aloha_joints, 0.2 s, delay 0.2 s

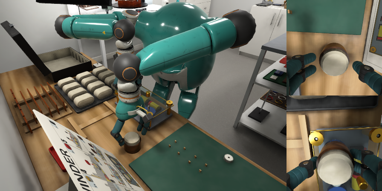R joints 114 55 -67 119 98 -94 -68, 415 -67 884, 0 0 -100, -93 38 0, 49, tips 0 -33 145, 12 33 146, -12 33 146. L joints 134 40 -106 70 -64 75 29, 602 54 855, 0 0 -100, 92 -39 0, 62, tips 0 40 145, 12 -39 146, -12 -39 146. Torso joints 360. Base. Camera 953 273 1291, -73 -37 -57, -45 89 -1
[2.334, 0.695, -1.844, 1.227, -1.111, 1.302, 0.503, 0.49, 0.000, 0.040, 0.145, 0.012, -0.039, 0.146, -0.012, -0.039, 0.146, 1.998, 0.953, -1.172, 2.069, 1.715, -1.645, -1.180, 0.39, 0.000, -0.033, 0.145, 0.012, 0.033, 0.146, -0.012, 0.033, 0.146, 0.360, 0.000, 0.000, 0.000]

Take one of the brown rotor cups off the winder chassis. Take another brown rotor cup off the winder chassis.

[2.463, 0.795, -1.837, 1.462, -1.079, 1.324, 0.640, 0.21, 0.000, 0.021, 0.145, 0.012, -0.020, 0.146, -0.012, -0.020, 0.147, 2.000, 0.952, -1.172, 2.072, 1.715, -1.646, -1.175, 0.27, 0.000, 0.007, 0.128, 0.012, 0.001, 0.136, -0.012, 0.002, 0.136, 0.359, 0.000, 0.000, 0.000]
